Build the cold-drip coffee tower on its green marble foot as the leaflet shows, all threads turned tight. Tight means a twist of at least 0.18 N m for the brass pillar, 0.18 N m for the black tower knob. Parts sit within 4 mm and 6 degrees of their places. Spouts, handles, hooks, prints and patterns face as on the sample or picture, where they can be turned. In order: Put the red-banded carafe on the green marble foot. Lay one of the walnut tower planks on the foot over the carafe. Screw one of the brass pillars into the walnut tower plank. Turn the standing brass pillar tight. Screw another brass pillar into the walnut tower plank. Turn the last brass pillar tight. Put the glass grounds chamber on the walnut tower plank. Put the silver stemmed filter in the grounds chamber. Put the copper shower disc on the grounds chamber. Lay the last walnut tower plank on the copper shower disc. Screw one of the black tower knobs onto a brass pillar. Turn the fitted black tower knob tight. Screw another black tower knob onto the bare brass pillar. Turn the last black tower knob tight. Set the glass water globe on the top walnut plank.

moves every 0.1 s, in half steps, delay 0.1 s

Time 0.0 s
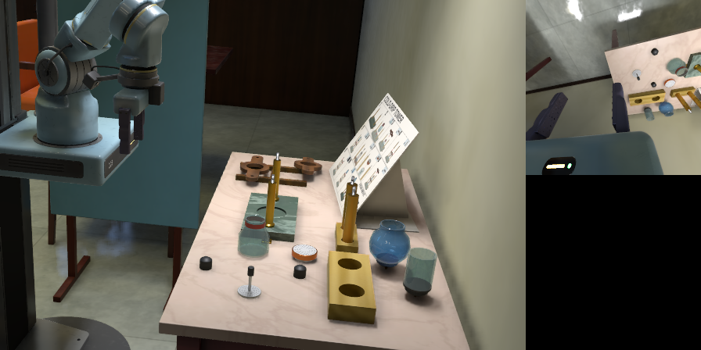C520 R449592532499600500510500599072e443513608

hold
Re491494498
Re477488493
Re468484488
Re465484488
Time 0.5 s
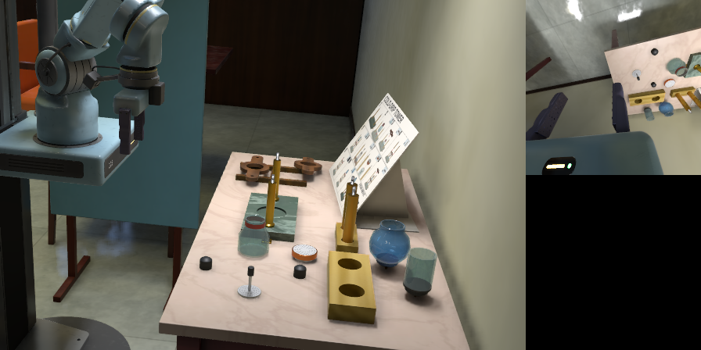C520 R449592532499600500510500599072e441512607

Re467484487
Re468486488
Re468488488
Re468490488
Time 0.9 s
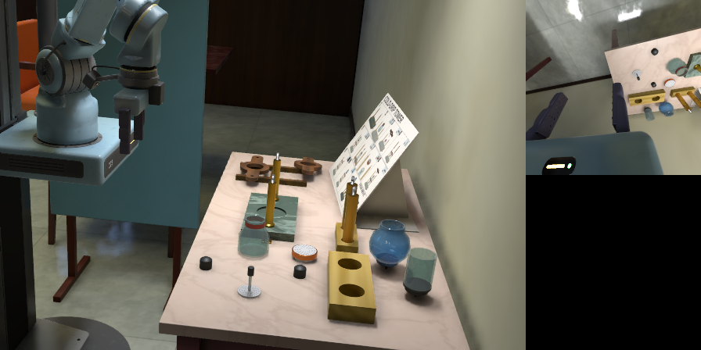C520 R449592532499600500510500599072e434508605

Re469490486
Re474492488
hold
hold
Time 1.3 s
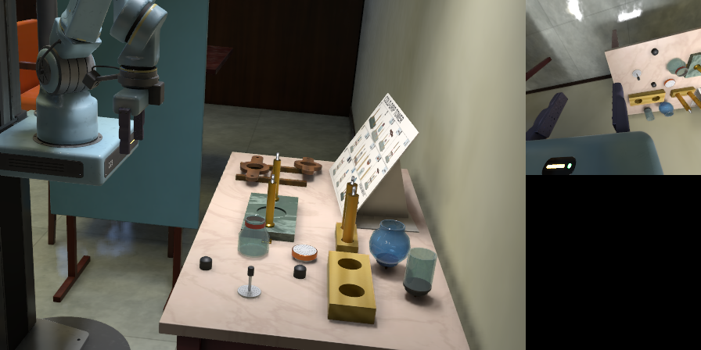C520 R449592532499600500510500599072e427506602

hold
hold
R500506500e499508502
R500518500e499520502
R500532500e500532500
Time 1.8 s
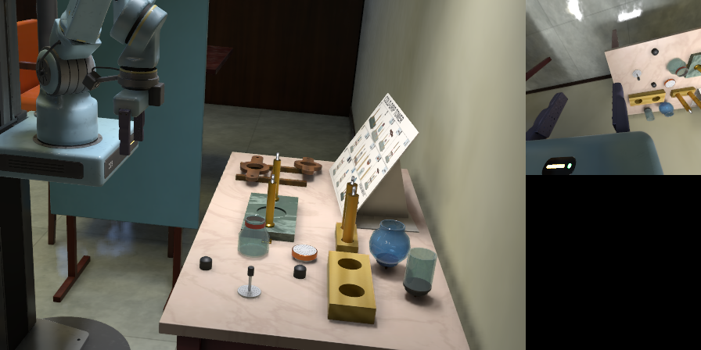C520 R449594532499600500510500599072e427507602

R500542500e501538498
R500554500e503544497
R500548500e501544498
R500544500e500542500
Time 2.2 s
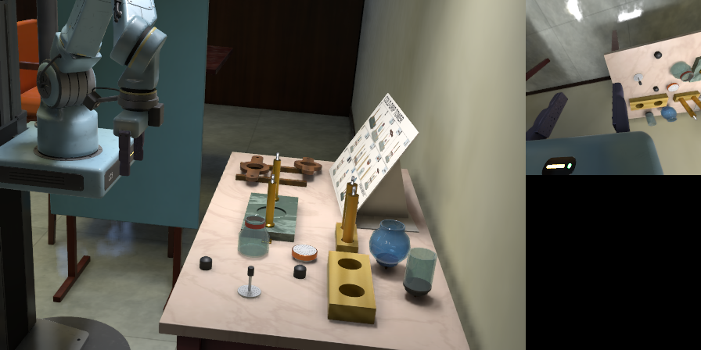C520 R449604532499600500510500599072e427515602

R500538500e499540502
R500542500e500542500
R500540500e499542502
R500542500e500542500
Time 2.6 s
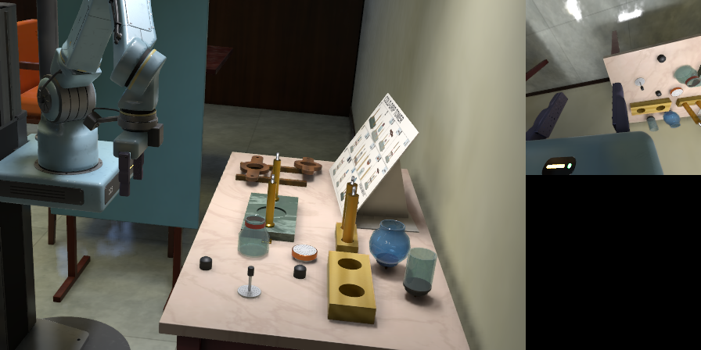C520 R449613532499600500510500599072e427524602

R500540500e500540500
R500538500e500540500
R500540500e499540502
R500540500e500540500
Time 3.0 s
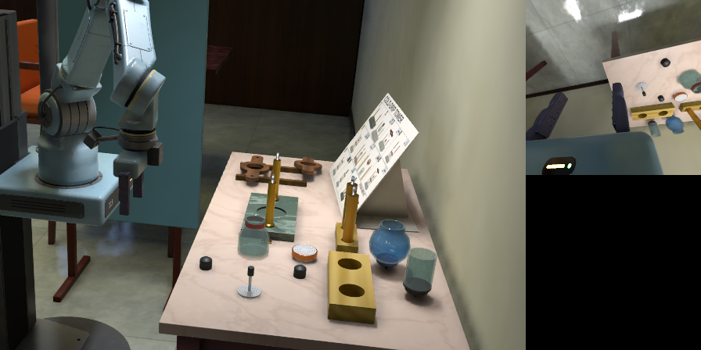C520 R449621532499600500510500599072e427533602

R500540500e500540500
R500540500e500540500
R500534500e499538502
R500524500e496534505
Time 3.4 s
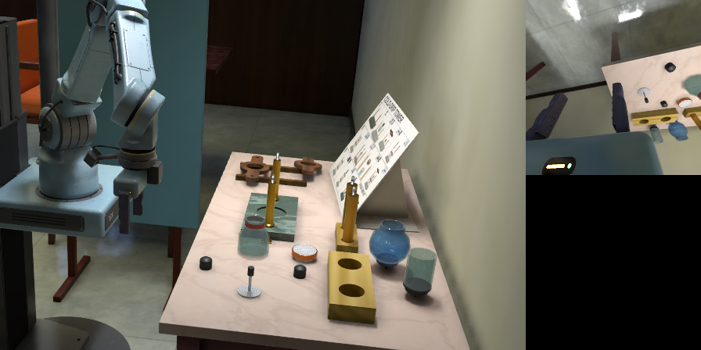C520 R449630532499600500510500599072e427542602

R500512500
R500504500
hold
hold
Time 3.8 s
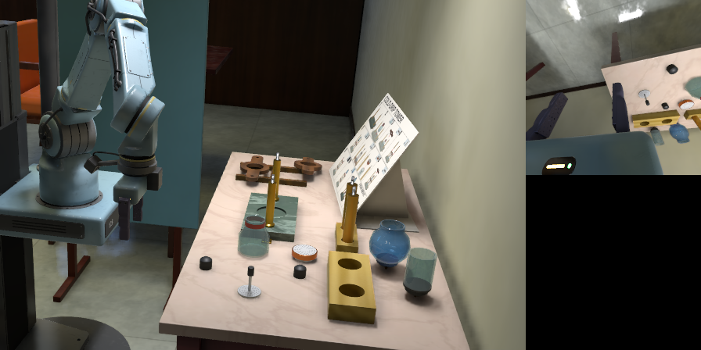C520 R449632532499600500510500599072e427546602

hold
R503492505
R511486515500500500495
R528486535
R545492558
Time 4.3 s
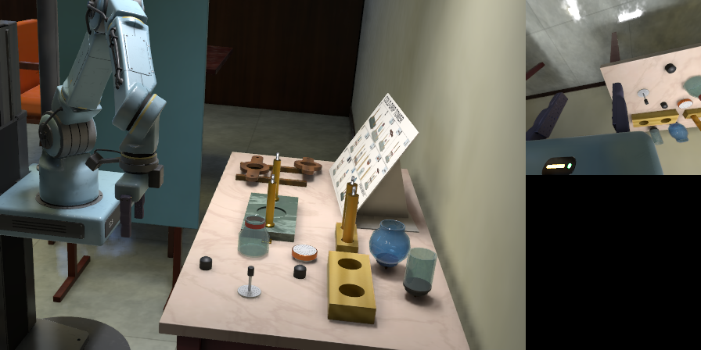C520 R451630534499600500510500599068e427544605

R559496575500496500500
R565502584
R567506588500496500500
R568508589500494500500
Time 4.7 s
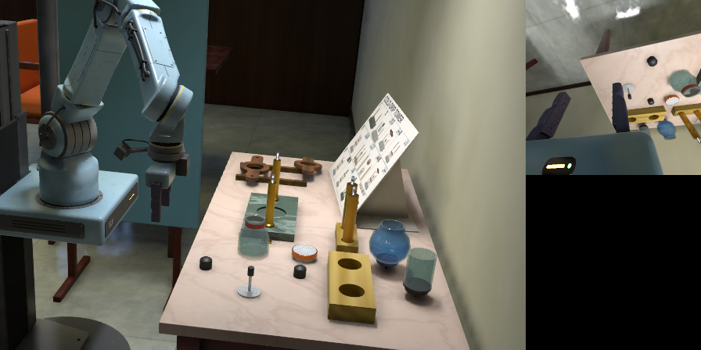C520 R464630550499600500508500600067e430541615

R570510590500494500500
R568512589500494500500
R568514589
R568514586501496498500
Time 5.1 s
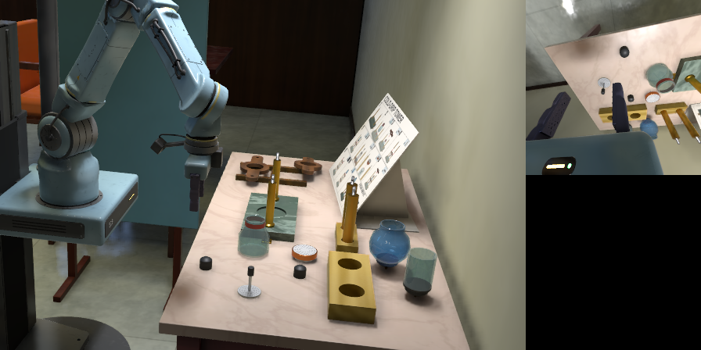C520 R477632567499600500504500600067e432540622

R567516588501494498500
R567520588500494500500
R567524588500496500500
R565528584500496500500e539520537
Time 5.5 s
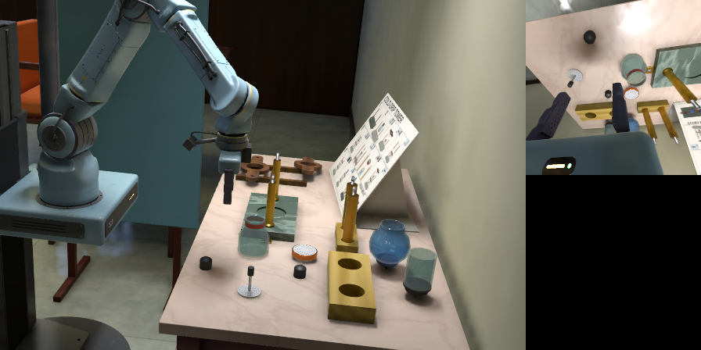C520 R492635586500600500500500600067e438541630

R557536574501496498500e540522533
R548542561
R526540534
R509532511
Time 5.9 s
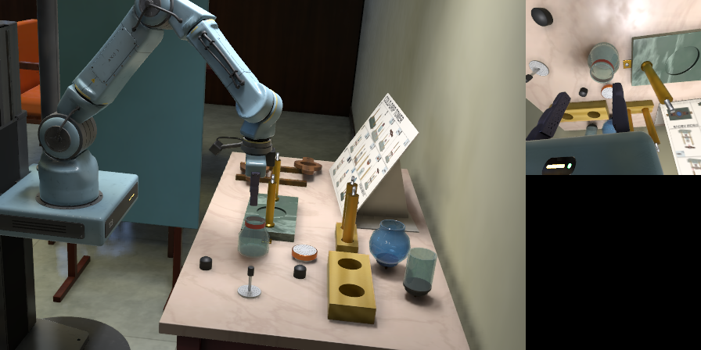C520 R506644603500600500498500600067e448547637

R502524501500500500500
R500514500
R500508500
hold
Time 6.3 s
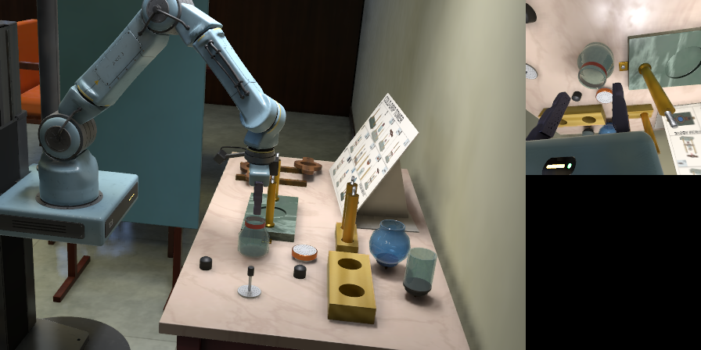C520 R506648604500600500498500600067e449548637

R500504500
hold
hold
hold
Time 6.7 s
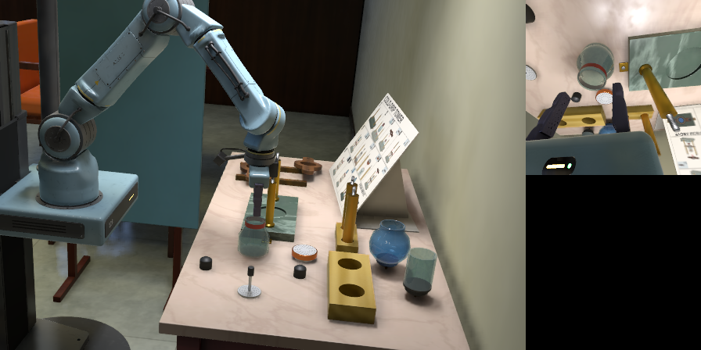C520 R506649603500600500498500600067e450548636

R500512497
R500524494
R498536490
R498540487500498500500
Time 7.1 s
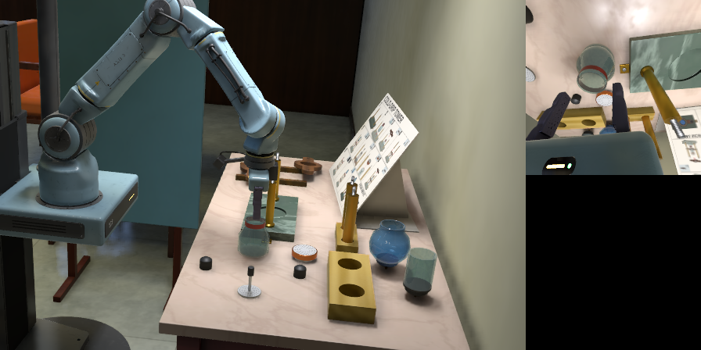C520 R506652603500600500498500600067e451549636

R499536489
R501524493
R500512497
hold
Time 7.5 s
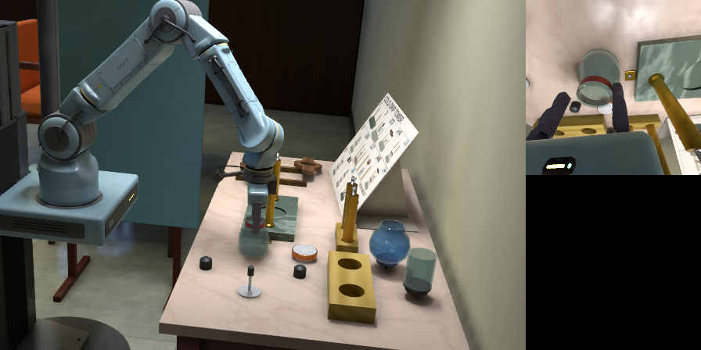C520 R506659601500600500497500600067e455553633

hold
R500500500500500500484
hold
hold
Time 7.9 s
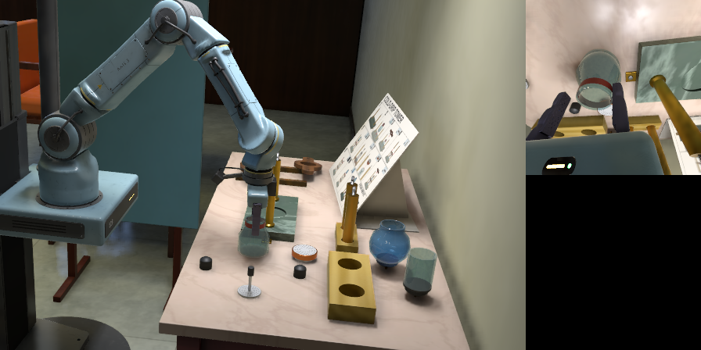C520 R506659601500600500497500600064e455553633

hold
R501502498500500500484
hold
R500500500
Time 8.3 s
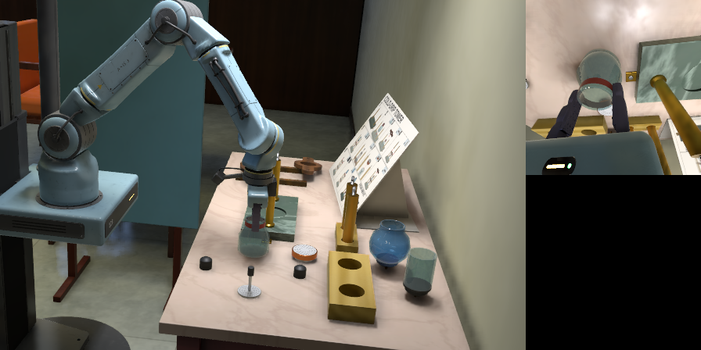C520 R506659600500600500497500600045e455553633

hold
hold
hold
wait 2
R500488500
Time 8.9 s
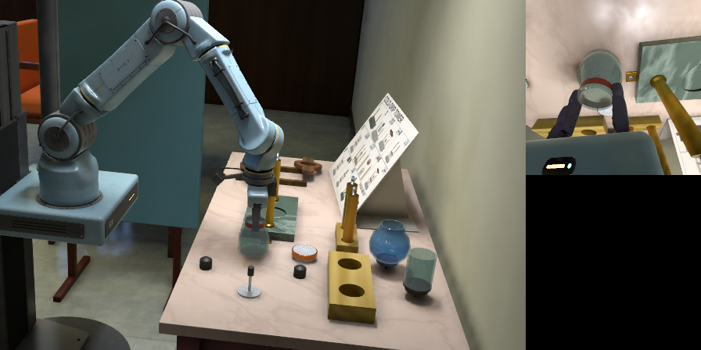C520 R506659600500600500497500600044e455553633

R497476500
R489464509
R476458521
R459456544499502502500
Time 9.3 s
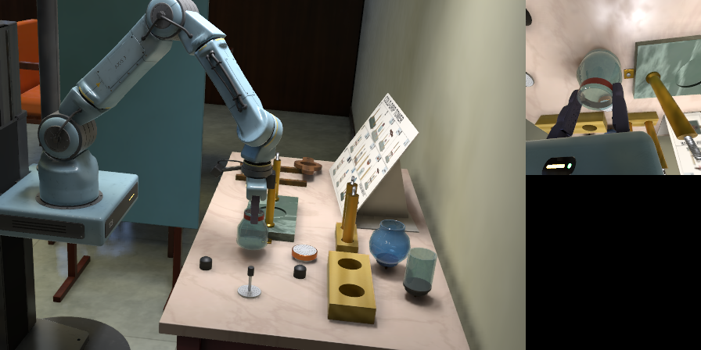C520 R504654602500600500497500600044e452551634

R446458565500506500500
R446464580500506500500
R455468591500506500500
R480474599502506501500
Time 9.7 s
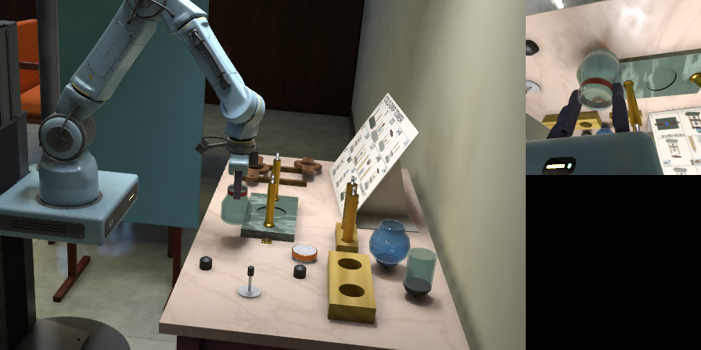C520 R493645619500600500501500600044e437539645

R505476600502506501500
R537482591500506500500
R565490581500506500500
R582502561500506500500
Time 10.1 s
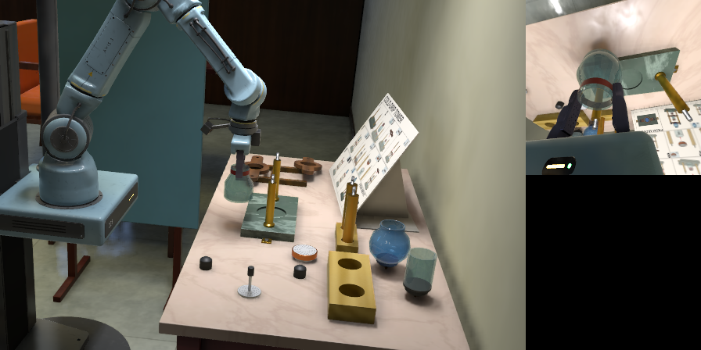C520 R498641637500600500506500600044e435538652

R588510548500504500500
R580522536500504500500
R559530520e551540518
R533530508e535528512
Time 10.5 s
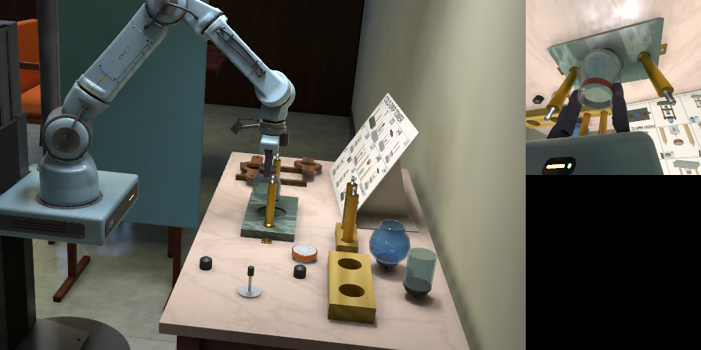C520 R515644646499600500509500600044e447546657

R510526501e517516505
R501520498
R500514500
R500508500
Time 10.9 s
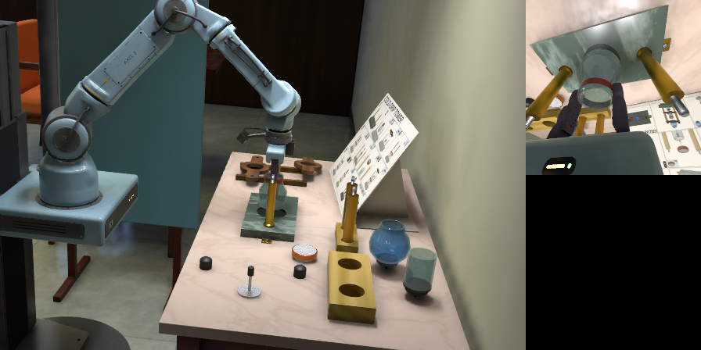C520 R518650647500600500509500600044e453551659

R498506499
hold
hold
hold
R500500500
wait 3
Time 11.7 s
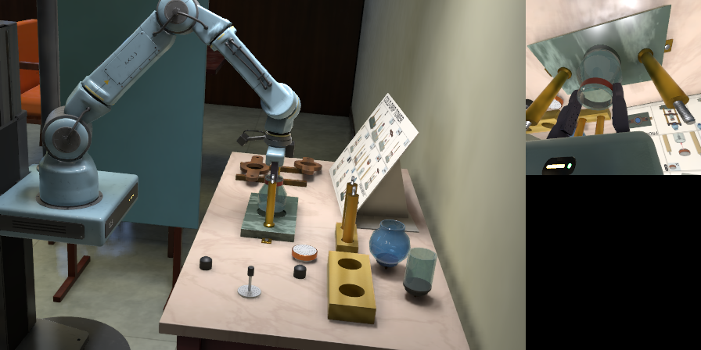C520 R518651646500600500509500600044e453551659

R501506498
R501512498
R501514498
R501514498
R500514500
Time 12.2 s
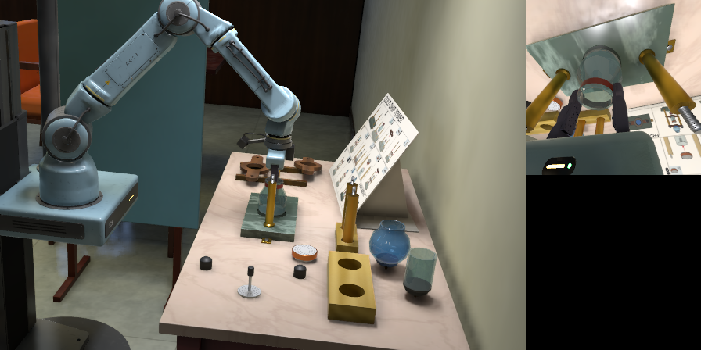C520 R518653646500600500509500600044e454552659

R500512500
R500506500
hold
hold
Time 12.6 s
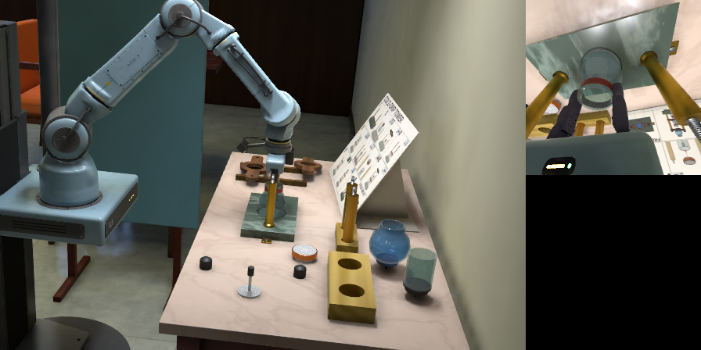C520 R518655646500600500509500600044e455553659

R500500500500500500511
hold
hold
hold
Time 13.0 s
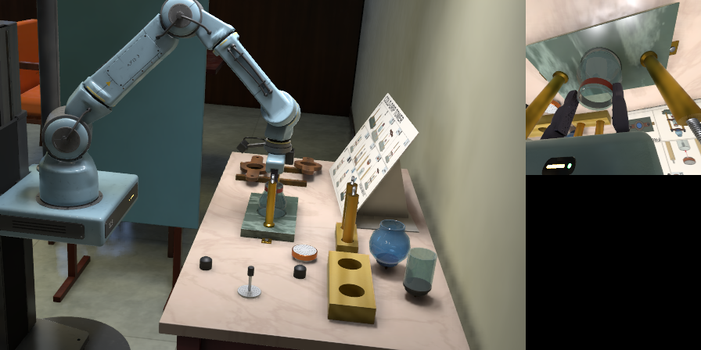C520 R518655646500600500509500600055e455553659

hold
R500496503
R500488506
R500478503
R503468503
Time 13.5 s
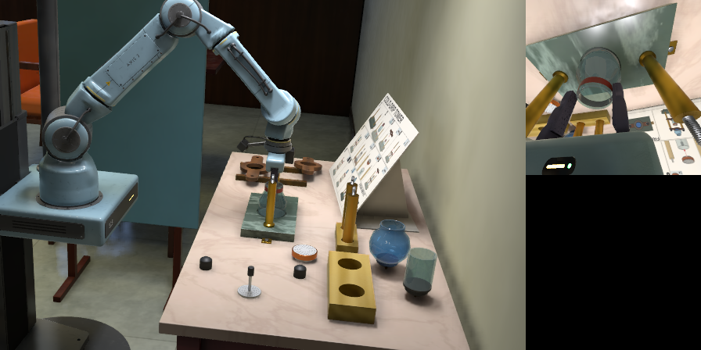C520 R518654647500600500509500600055e454552659

R508460507
R524462521500498500500
R547470541500494500500
R562482562501490498478
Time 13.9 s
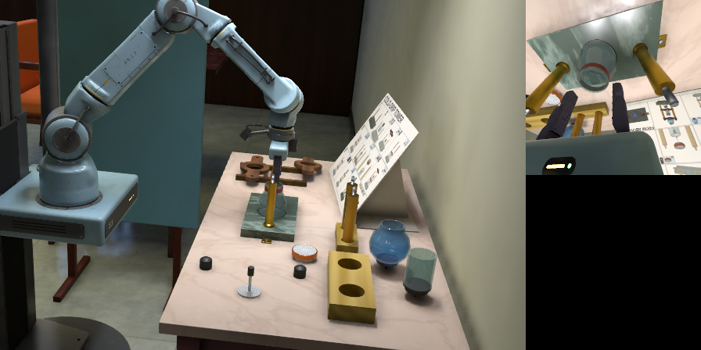C520 R520646649500600500509500600055e453551660

R570488578500484497500
R567494585500480497500
R564500594501478496500
R555502596501478496500
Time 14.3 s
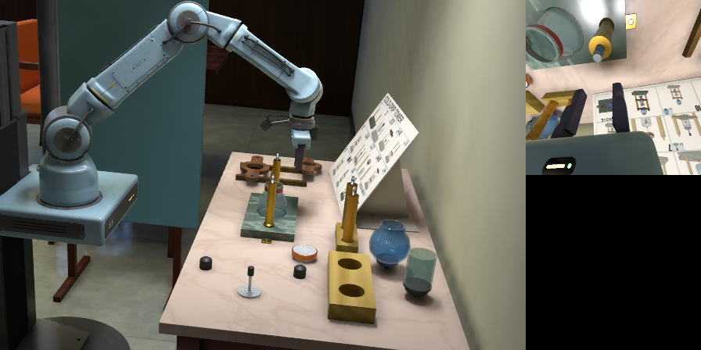C520 R535643664501600500498500600034e460559666

R548504600500476494500
R540506607500476494500
R531508604500478494500
R521510606500478497500
